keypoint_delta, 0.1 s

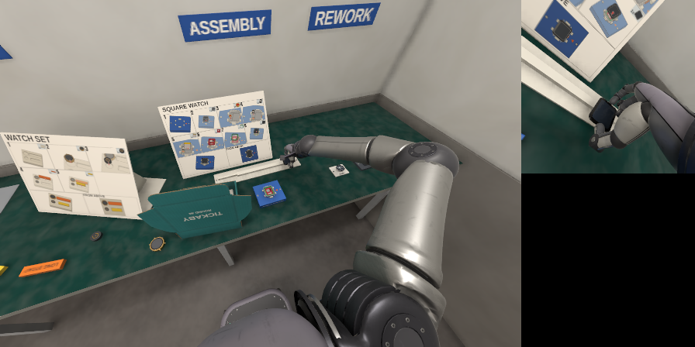R 117 560 523, -9 100 -1, -16 -1 99, 26, tips 13 13 91, 13 66 91, 6 38 54, -8 36 48. Base. Head -19 51. Camera 615, 0 78 63, 100 0 0

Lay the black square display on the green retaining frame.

R482497439494500512495500481t500503499i500496499m500500500r500500500 B500500500
